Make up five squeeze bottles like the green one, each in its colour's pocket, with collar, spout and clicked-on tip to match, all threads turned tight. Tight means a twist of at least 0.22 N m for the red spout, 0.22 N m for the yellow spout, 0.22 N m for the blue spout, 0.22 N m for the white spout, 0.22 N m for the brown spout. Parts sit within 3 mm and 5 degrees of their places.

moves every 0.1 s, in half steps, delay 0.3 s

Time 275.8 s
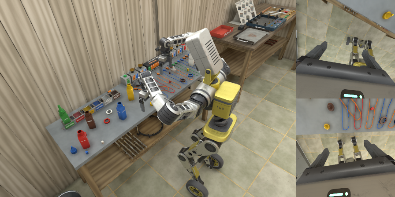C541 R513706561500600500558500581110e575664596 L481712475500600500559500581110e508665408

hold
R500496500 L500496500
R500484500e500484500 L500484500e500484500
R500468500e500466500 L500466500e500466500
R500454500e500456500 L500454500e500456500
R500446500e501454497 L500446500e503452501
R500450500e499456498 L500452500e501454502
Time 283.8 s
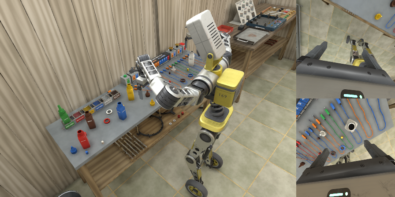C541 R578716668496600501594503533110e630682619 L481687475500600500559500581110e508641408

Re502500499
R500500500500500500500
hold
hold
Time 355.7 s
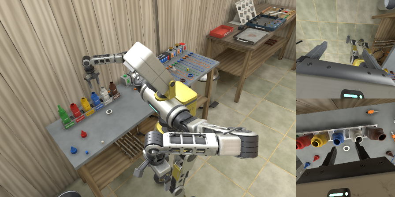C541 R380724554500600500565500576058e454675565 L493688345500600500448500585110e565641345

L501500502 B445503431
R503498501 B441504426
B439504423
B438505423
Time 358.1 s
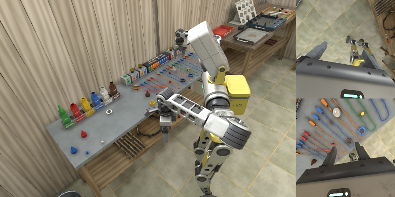C541 R546723634500600500598500519064e608674596 L505687400500600500512500599110e561641354

R573566503500516500500
R570576503500520500500
R561582503500522500500
R554586502500520500500
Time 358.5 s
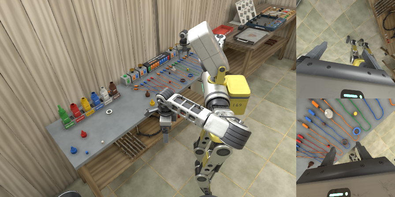C541 R556728634500600500599500514064e614673593 L505687400500600500512500599110e561641354

R542590502500518500500e511514496
R532588501500516500500
R519578501500510500500
R512564500
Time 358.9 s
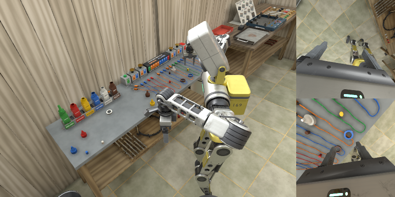C541 R570749635500600500600500497064e622673589 L505687400500600500512500599110e561640354

R504544500
R502526499
R500510500
hold
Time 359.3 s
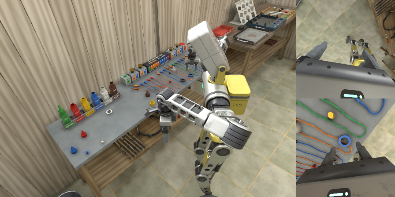C541 R573762635500600500600500492064e620675590 L505687400500600500512500599110e561640354

hold
hold
R500500500
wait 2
R496512502
R495524503
R494536501
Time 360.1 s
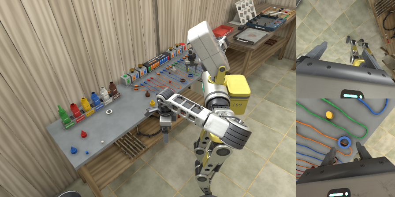C541 R573764635500600500600500492064e619675591 L505687400500600500512500599110e561640354

R496540500
R498532501
R500520500
R500510500
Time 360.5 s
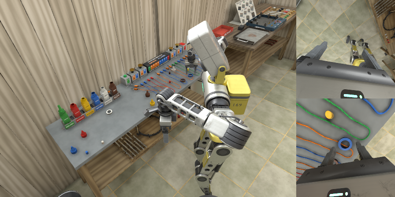C541 R572770635500600500600500492064e616677593 L505687400500600500512500599110e561640354

hold
hold
R500500500501500502476
hold
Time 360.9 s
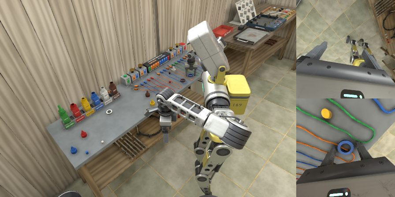C541 R572774635500600500600500492064e614678594 L505687400500600500512500599110e561640354

hold
hold
hold
R500500500500500500494
